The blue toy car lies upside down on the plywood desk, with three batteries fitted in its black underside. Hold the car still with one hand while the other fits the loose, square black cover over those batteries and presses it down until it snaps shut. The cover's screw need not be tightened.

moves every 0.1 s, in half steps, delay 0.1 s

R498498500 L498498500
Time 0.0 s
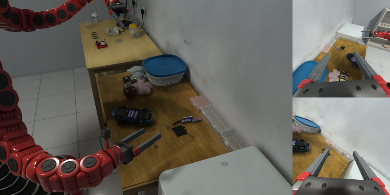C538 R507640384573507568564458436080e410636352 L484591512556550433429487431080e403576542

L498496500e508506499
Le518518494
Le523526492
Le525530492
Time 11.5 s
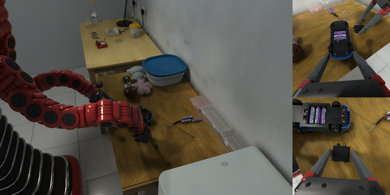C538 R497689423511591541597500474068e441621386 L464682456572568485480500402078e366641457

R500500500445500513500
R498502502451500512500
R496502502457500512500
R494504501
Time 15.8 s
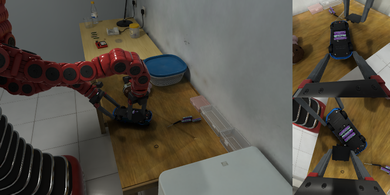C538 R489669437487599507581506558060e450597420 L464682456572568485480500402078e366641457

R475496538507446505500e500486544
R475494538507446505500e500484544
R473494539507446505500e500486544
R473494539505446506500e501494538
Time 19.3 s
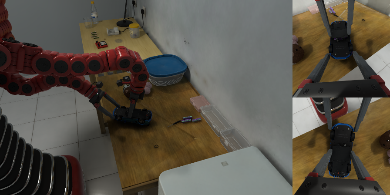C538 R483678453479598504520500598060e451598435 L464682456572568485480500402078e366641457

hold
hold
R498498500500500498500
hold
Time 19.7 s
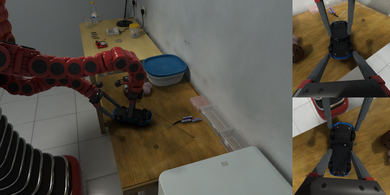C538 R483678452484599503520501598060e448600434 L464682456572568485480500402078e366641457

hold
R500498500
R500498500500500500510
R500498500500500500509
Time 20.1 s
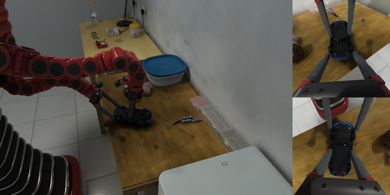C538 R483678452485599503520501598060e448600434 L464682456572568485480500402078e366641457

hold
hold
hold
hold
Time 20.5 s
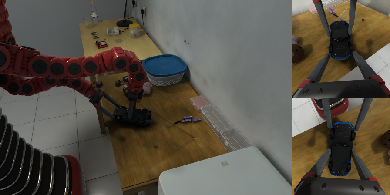C538 R483678452485599503520501598069e448600434 L464682456572568485480500402078e366641457

R496496498
R496492500
R492486499500504504500
R488482499503512510500
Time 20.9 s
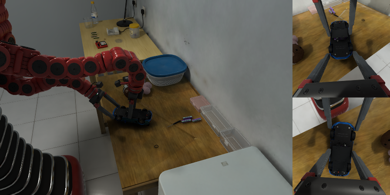C538 R483678452485599502520501598069e448600434 L464682456572568485480500402078e366641457

R482480500505518516500
R478482498506524522500
R478486498506522520500
hold
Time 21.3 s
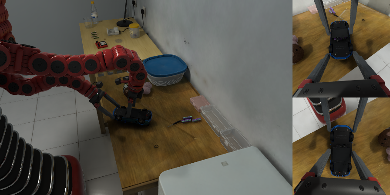C538 R481675452479598506527500596069e450597434 L464682456572568485480500402078e366641457

R490492501
R494496499
hold
hold
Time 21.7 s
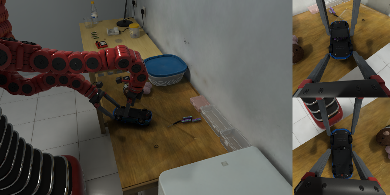C538 R480675452474596509533500594069e451595434 L464682456572568485480500402078e366641457

hold
hold
hold
R498500500
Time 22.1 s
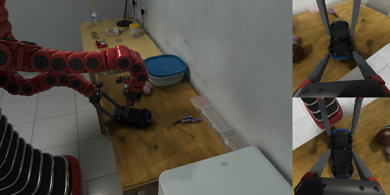C538 R480675452474596509533500594069e451595434 L464682456572568485480500402078e366641457

hold
hold
hold
R498500500500506500460
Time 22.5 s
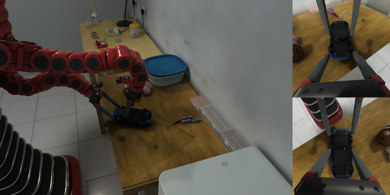C538 R480675452474596509533500594069e451595434 L464682456572568485480500402078e366641457

R498502500500510500460
R498502500500514500460
R498504500500516500460
R498504500500512500462e500492504
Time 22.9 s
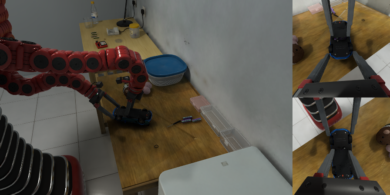C538 R480675453474596510537500593038e451595434 L464682456572568485480500402078e366641457

R498506500
R498506500
R498508500
R498508500
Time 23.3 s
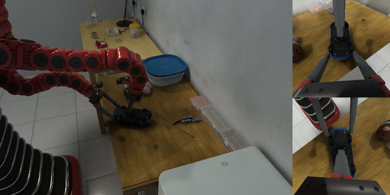C538 R480677452475596511541500591000e451594434 L464682456572568485480500402078e366641457

R498510500
R498510500
R498510498
R498512498
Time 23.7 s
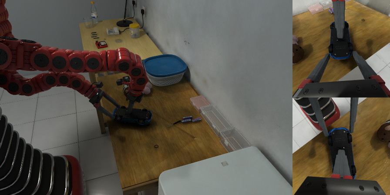C538 R480678453474596511541500591000e452595434 L464682456572568485480500402078e366641457

R498514498
R498514498
hold
R498508498 L500498500500500500504
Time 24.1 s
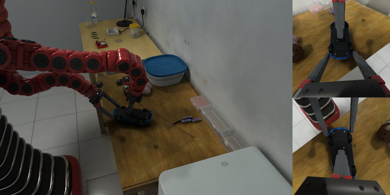C538 R480678453475596511541500591000e452596434 L464682456572568485480500402078e366641457

R498502500
R498490500
R498476500e496484504
R498460498e494474505
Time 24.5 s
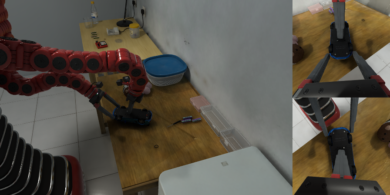C538 R480678453474596511541500591000e452596434 L464682456572568485480500402078e366641457

R498448498
R496458498
R496472498
hold
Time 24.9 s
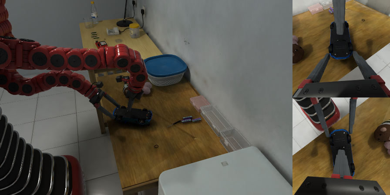C538 R480673452475596511541500591000e451592434 L464682456572568486480500402078e366641457

hold
hold
hold
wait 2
R506482497500500500540 L498498500500500500510
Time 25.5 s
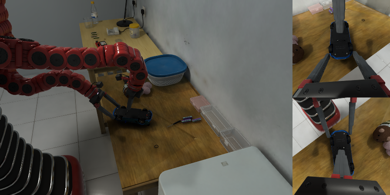C538 R479671452475596511541500591000e450592434 L464682456572568486480500402078e366641457

R512464495500500500540 L498496500
R517444492500500500540 L492486503
R519432490500500500540e520464494 L484474503
R519428488500500500540e522458496 L464458505
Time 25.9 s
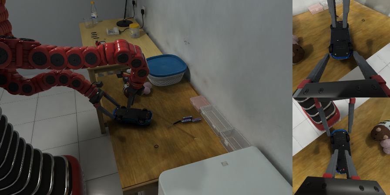C538 R482666452475596511541500591028e452590433 L463681456572568485481500402080e366641457

R521426488500500500540e522454496 L445448509
R519432488500500500531 L429444512
R515444491 L425448511
R510460495 L439456509
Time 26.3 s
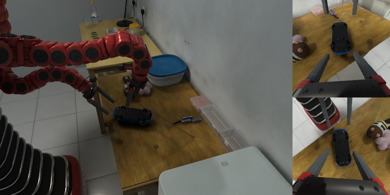C538 R485656450475596511541500591080e454584432 L456674458572568486480500402080e361639457

L452472506
L473478508500498498500e477498516
L485480507e485516556
L486486503e487526600
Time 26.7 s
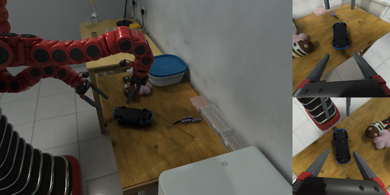C538 R486653450475596511541500591080e455581432 L449669459572568486481500402080e354637458

L484494499500500500500e491524601
Le495514575
hold
R498498498
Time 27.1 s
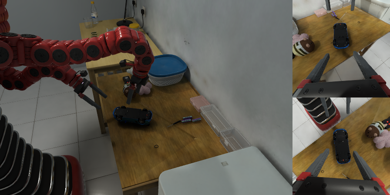C538 R486652450475596511541500591080e456581432 L447668460572568486481500402080e352640470

hold
hold
hold
hold
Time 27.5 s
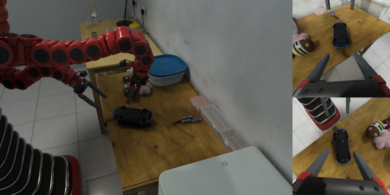C538 R486653450475596511541500591080e456581432 L447668460572568486481500402080e352641472

hold
hold
hold
hold
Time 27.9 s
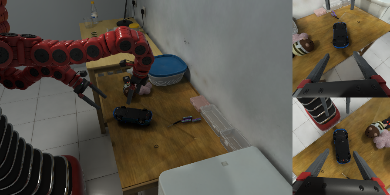C538 R486653450475596511541500591080e456581432 L447668460572568486481500402080e352641472

hold
hold
hold
hold
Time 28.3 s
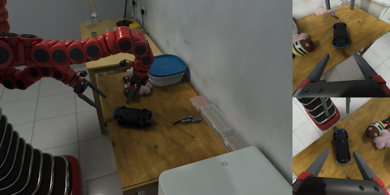C538 R486653450475596511541500591080e456581432 L447668460572568486481500402080e352641472

done
